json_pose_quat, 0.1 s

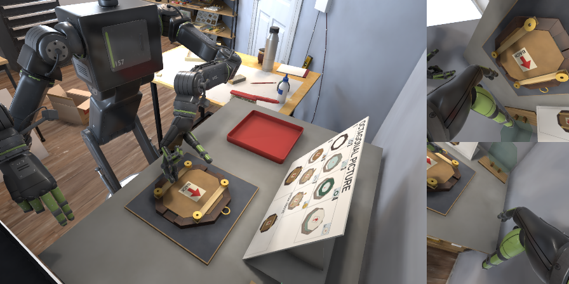R 374 -427 135, 0 0 -100, 100 0 0, 96, tips 15 -12 123, 23 106 124, 6 106 125, -10 40 66, -21 39 60. L 536 -142 155, 80 -24 -55, 58 54 61, 96, tips 15 12 123, 23 -106 124, 6 -106 125, -10 -40 66, -21 -39 59. Base. Camera 876 -457 632, -50 59 -64, 75 67 4
{"right": {"position": [0.374, -0.427, 0.135], "rotation": [0.001, -0.707, -0.707, 0.000], "gripper": 0.096, "thumb": [0.015, -0.012, 0.123], "index": [0.023, 0.106, 0.124], "middle": [0.006, 0.106, 0.125], "ring": [-0.010, 0.040, 0.066], "little": [-0.021, 0.039, 0.060]}, "left": {"position": [0.536, -0.142, 0.155], "rotation": [0.457, 0.463, 0.749, 0.121], "gripper": 0.096, "thumb": [0.015, 0.012, 0.123], "index": [0.023, -0.106, 0.124], "middle": [0.006, -0.106, 0.125], "ring": [-0.010, -0.040, 0.066], "little": [-0.021, -0.039, 0.059]}, "base": [0.000, 0.000, 0.000]}

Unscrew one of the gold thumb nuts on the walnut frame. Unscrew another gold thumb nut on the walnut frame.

{"right": {"position": [0.374, -0.427, 0.134], "rotation": [0.002, -0.707, -0.707, 0.000], "middle": [0.005, 0.106, 0.125], "ring": [-0.010, 0.041, 0.066]}, "left": {"position": [0.513, -0.118, 0.134], "rotation": [0.325, 0.422, 0.842, 0.084], "middle": [0.005, -0.106, 0.125], "ring": [-0.010, -0.041, 0.066], "little": [-0.021, -0.039, 0.060]}}
